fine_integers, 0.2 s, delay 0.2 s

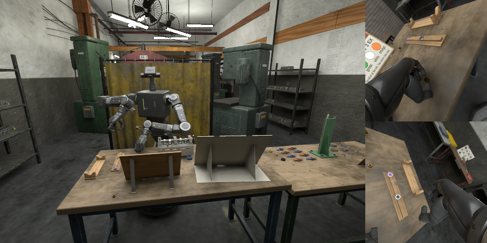R 532 -46 202, -5 -10 -99, 90 -43 0, 18, tips 17 24 107, 17 70 108, 6 43 74, -10 40 66, -22 39 60. L 407 58 1, 1 0 -100, -99 14 -1, 12, tips 18 -28 106, 18 -66 108, 7 -44 74, -10 -40 66, -21 -39 60. Base. Camera 1533 757 590, -92 -28 -26, -29 96 -1
53190,-4598,20236,26081,16462,-1440,1767,1667,2401,10677,1697,6998,10767,648,4339,7397,-971,4042,6604,-2171,3915,5986,40731,5786,127,-20641,23658,-109,1214,1780,-2779,10620,1756,-6604,10776,665,-4381,7360,-996,-4009,6585,-2107,-3869,5988,0,0,0

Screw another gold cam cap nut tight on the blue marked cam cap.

53192,-4619,20240,26082,16463,-1420,1773,1664,2411,10676,1694,7004,10762,650,4377,7337,-972,3990,6527,-2138,3838,5924,40665,5786,-219,-20642,23653,-120,520,1780,-3279,10620,1856,-6104,10776,665,-4379,7339,-999,-4015,6580,-2079,-3862,5995,-3,-1,-1
